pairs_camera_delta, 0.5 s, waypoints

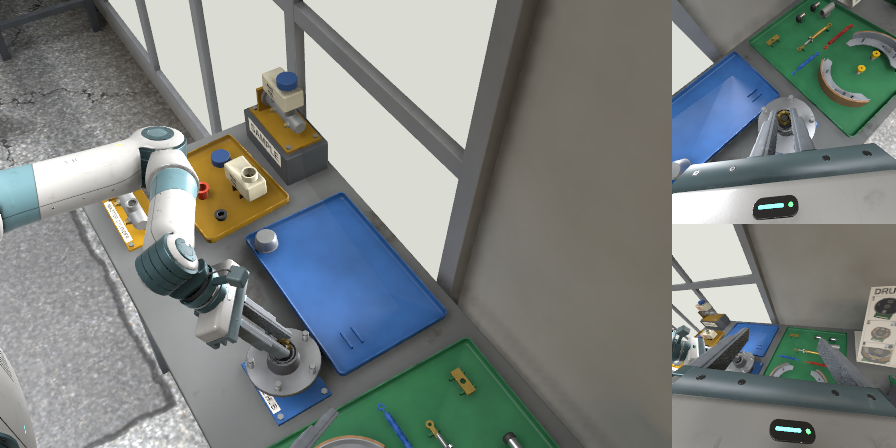R 38 279 783, 46 -31 83, 70 70 -13, 128. L -92 199 1131, 59 54 60, -6 77 -64, 23. Camera 1130, 1 -64 -77

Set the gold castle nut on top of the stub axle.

R: position x=+0 y=+0 z=+0 | L: position x=+0 y=+1 z=+2 rotation rx=-0.2 ry=-0.3 rz=+0.0 grip=+12
